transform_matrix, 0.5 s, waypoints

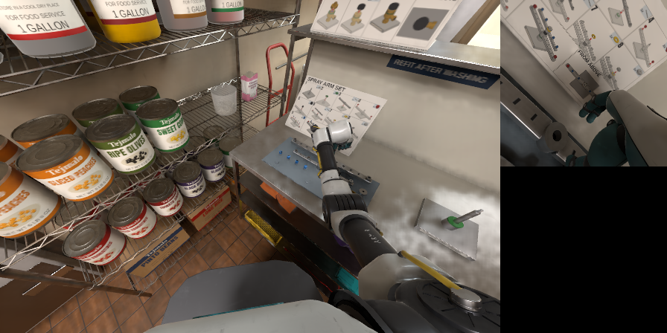R 598 -497 957, -7 -15 -99, 72 -69 6, 58, tips 15 12 125, 23 85 125, 6 84 125, -10 41 65, -21 39 59. Base. Camera 72 -15 1525, 65 -8 -76, -13 -99 0
matrix: 0.690 0.720 -0.070 0.598 0.706 -0.692 -0.152 -0.497 -0.158 0.056 -0.986 0.957; gripper: 0.058; thumb: 0.015 0.012 0.125; index: 0.023 0.085 0.125; middle: 0.006 0.084 0.125; ring: -0.010 0.041 0.065; little: -0.021 0.039 0.059
base: 0.000 0.000 0.000

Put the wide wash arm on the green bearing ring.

matrix: 0.771 0.636 -0.003 0.602 0.636 -0.771 -0.004 -0.488 -0.005 0.002 -1.000 0.957; gripper: 0.056; thumb: 0.015 0.011 0.125; index: 0.024 0.083 0.125; middle: 0.006 0.083 0.125; ring: -0.010 0.040 0.066; little: -0.021 0.039 0.060
